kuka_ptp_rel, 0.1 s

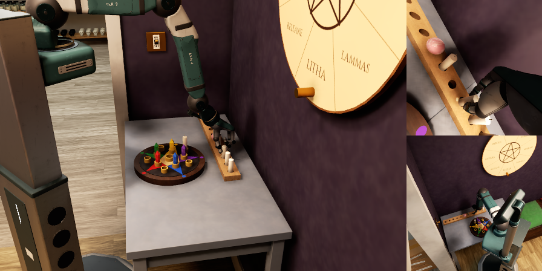R joints 35 81 88 -25 -16, 514 -314 59, -9 -13 -99, 92 -38 -3, 6, tips 15 31 124, 16 60 125, 6 44 74. Torso joints 895. Base. Camera -519 -1061 782, 68 57 -46, 64 -77 1

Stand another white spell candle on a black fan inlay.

PTP_REL {A1 0.00, A2 -0.08, A3 0.08, A4 -0.01, A5 0.00}
GRIP(0.0)
SET_thumb({thumb_x 0.5, thumb_y 2.7, thumb_z -1.1})
SET_index({index_x 0.5, index_y -3.0, index_z -1.2})
